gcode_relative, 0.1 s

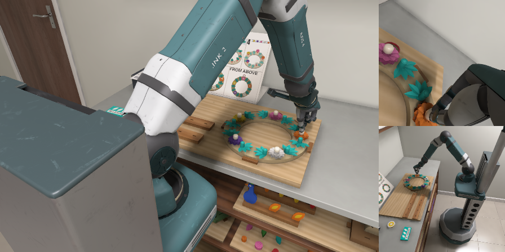R 632 -162 74, 2 -1 -100, 96 -30 2, 0, tips 15 39 124, 17 50 125, 6 43 70. Base. Camera -195 -259 595, 69 46 -56, 54 -84 -3

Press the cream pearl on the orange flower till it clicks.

G91 G1 X-0.1 Y0.0 Z7.6
M100 (thumb) 0.0 -3.2 1.1
M100 (index) 0.0 3.4 0.8
